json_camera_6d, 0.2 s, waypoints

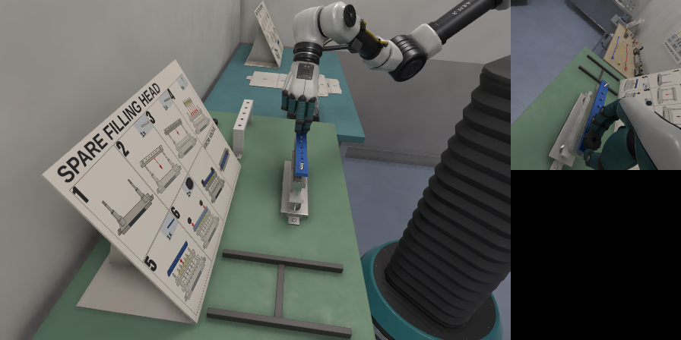R 111 -108 728, -7 81 59, -18 57 -80, 23, tips 14 26 124, 24 65 125, 6 64 125, -10 40 61, -21 39 55. Base. Camera 470, 6 -81 -59
{"arm": {"position": [0.111, -0.108, 0.728], "rotation": [0.981, 0.160, -0.110, -0.183, 0.570, -0.801], "gripper": 0.023, "thumb": [0.014, 0.026, 0.124], "index": [0.024, 0.065, 0.125], "middle": [0.006, 0.064, 0.125], "ring": [-0.010, 0.040, 0.061], "little": [-0.021, 0.039, 0.055]}, "base": [0.000, 0.000, 0.000]}

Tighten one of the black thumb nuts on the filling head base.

{"arm": {"position": [0.111, -0.108, 0.727], "rotation": [0.763, 0.422, -0.490, -0.643, 0.415, -0.644], "gripper": 0.008, "thumb": [0.017, 0.038, 0.121], "index": [0.023, 0.057, 0.124], "middle": [0.006, 0.057, 0.122], "ring": [-0.010, 0.040, 0.059], "little": [-0.020, 0.040, 0.054]}, "base": [0.000, 0.000, 0.000]}
